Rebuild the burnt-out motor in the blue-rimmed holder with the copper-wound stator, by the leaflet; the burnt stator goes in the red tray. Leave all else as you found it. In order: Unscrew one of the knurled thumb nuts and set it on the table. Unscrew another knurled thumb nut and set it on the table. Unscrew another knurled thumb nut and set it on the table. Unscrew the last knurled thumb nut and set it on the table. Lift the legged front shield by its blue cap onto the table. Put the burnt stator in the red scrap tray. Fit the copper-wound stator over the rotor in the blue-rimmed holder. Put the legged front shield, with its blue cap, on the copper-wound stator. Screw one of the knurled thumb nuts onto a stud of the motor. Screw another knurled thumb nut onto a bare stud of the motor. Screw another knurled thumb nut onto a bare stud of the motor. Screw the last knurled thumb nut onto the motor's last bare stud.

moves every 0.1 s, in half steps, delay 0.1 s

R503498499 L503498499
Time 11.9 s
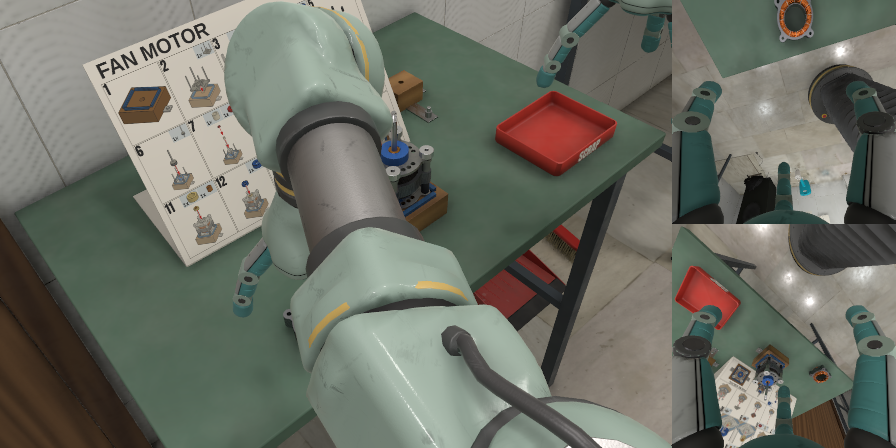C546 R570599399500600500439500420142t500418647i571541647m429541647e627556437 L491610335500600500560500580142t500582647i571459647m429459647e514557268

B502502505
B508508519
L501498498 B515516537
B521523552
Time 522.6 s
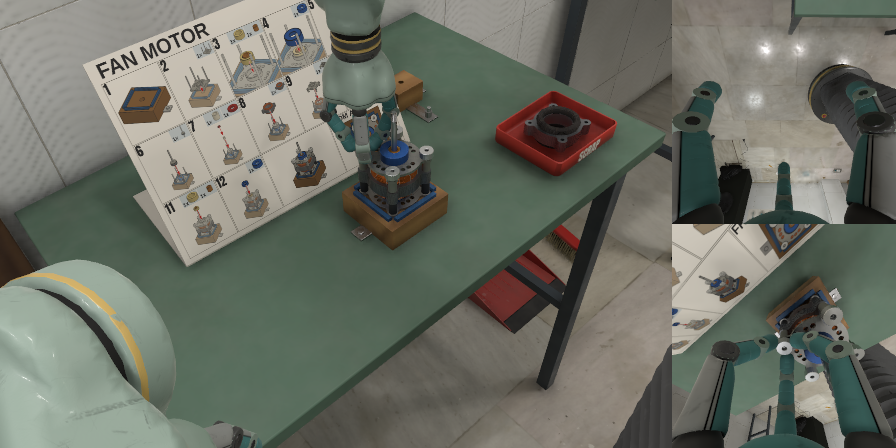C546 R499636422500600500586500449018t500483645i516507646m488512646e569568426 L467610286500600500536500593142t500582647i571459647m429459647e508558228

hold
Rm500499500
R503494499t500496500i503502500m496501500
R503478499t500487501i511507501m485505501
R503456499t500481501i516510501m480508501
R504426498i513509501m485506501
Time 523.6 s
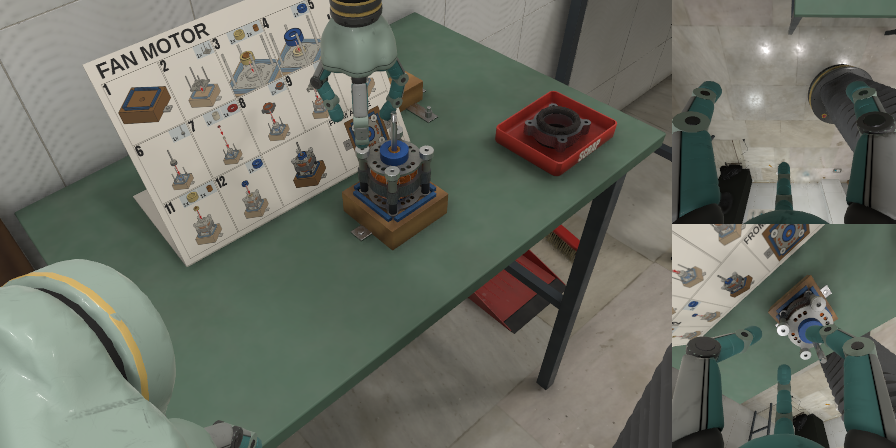C546 R500620420500600500584500446058t500463646i532518647m468519647e573557425 L467610286500600500536500593142t500582647i571459647m429459647e508558228

R586404438500532500500e560434514
R600424428498538499500m499500500e565444520
R606440422498542499500
R609458420499542497500
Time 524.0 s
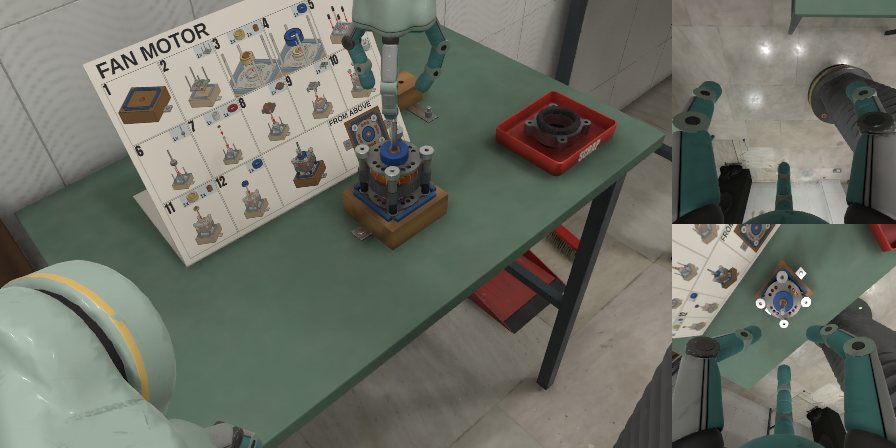C546 R511607412499600500576501434059t500462646i532519647m468519647e581549428 L467610285500600500536500593142t500582647i571459647m429459647e508558228

R606470422499542497500
R588486435499534497500
R566498452498526499500
R540504471
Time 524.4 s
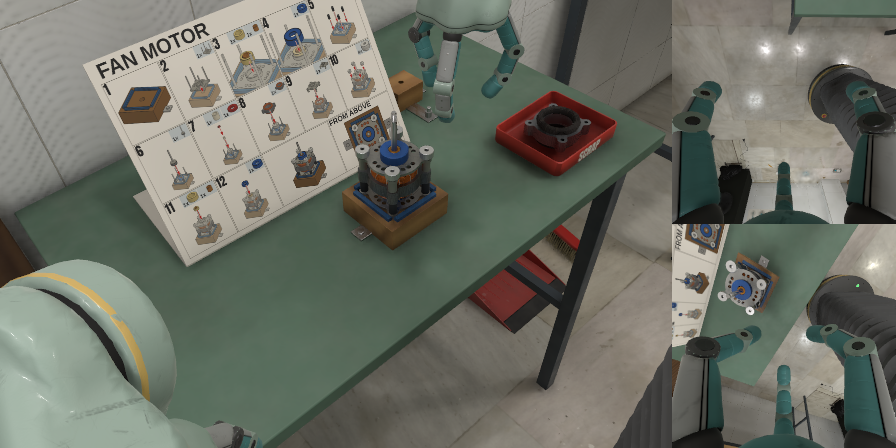C546 R529601399500600501558501418059t500462646i532519647m467519647e592545432 L467610286500600500536500593142t500582647i571459647m429459647e508558228

hold
hold
hold
hold
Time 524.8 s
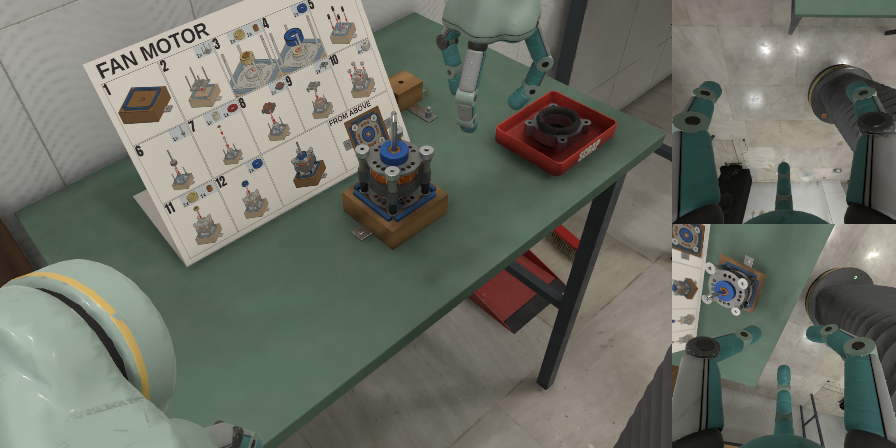C546 R532602397500600500554500416059t500462646i532519647m467519647e593545433 L467610286500600500536500593142t500582647i571459647m429459647e508558228

hold
hold
hold
hold
R501500498
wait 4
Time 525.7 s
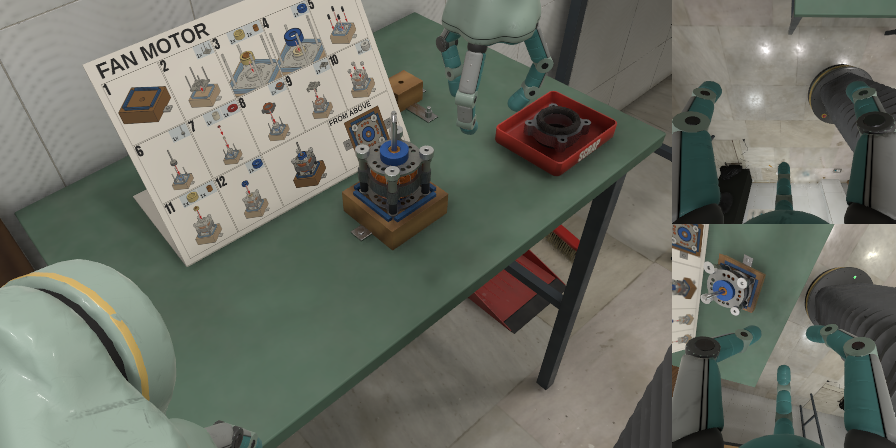C546 R532602396500600500554500416059t500462646i532519647m467519647e593546433 L467610286500600500536500593142t500582647i571459647m429459647e508558228

hold
hold
hold
hold
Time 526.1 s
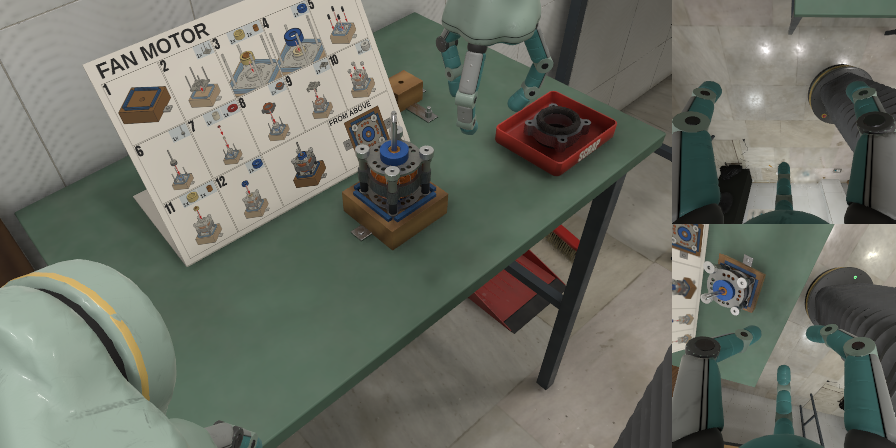C546 R532602396500600500554500416059t500462646i532519647m467519647e593546433 L467610286500600500536500593142t500582647i571459647m429459647e508558228

hold
hold
hold
hold
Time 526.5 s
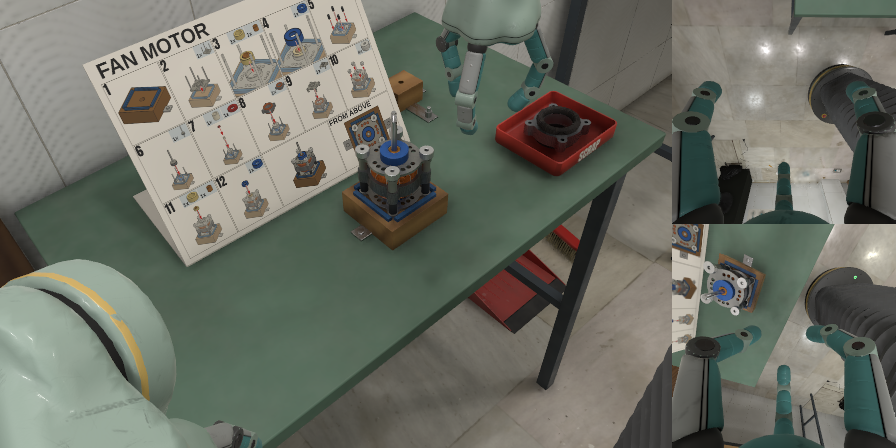C546 R532602396500600500554500416059t500462646i532519647m467519647e593546433 L467610286500600500536500593142t500582647i571459647m429459647e508558228

done
